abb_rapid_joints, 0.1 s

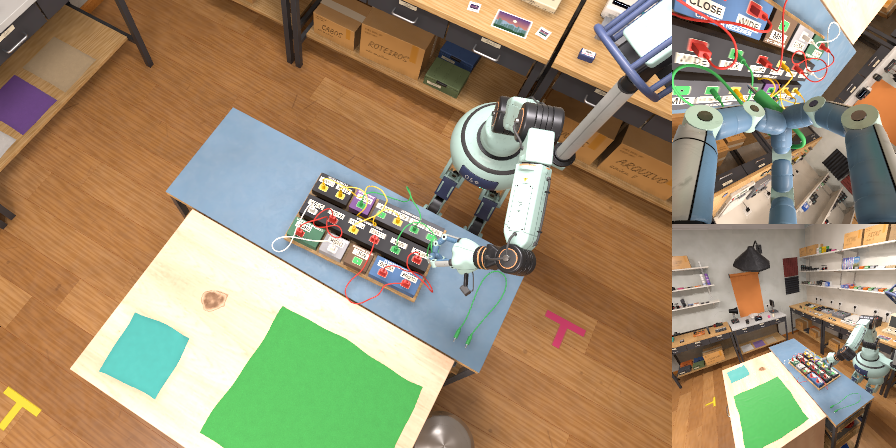R joints -18 24 78 -47 84 116, 533 -13 270, 7 -71 -70, 3 -70 72, 0, tips 0 -6 131, 8 2 135, -8 2 135. Torso joints 255. Base. Camera 1089 -24 1626, -34 -18 -92, -51 86 2
MoveAbsJ [-18.1,24.1,78.5,-47.5,84.3,116.2], vmax, fine, tool0;
g_MoveTo 0.0;
Set_thumb [0.0,-6.5,130.9];
Set_index [8.1,2.4,135.0];
Set_middle [-8.1,2.1,135.2];
Set_torso [255.4];
Set_base [0.0,0.0,0.0];

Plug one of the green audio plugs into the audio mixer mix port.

MoveAbsJ [-13.6,23.1,79.8,-45.5,86.7,119.4], vmax, fine, tool0;
g_MoveTo 27.9;
Set_thumb [0.0,12.2,114.4];
Set_index [-22.6,-12.8,98.4];
Set_middle [23.7,-13.8,97.9];
Set_base [0.0,-0.1,0.0];
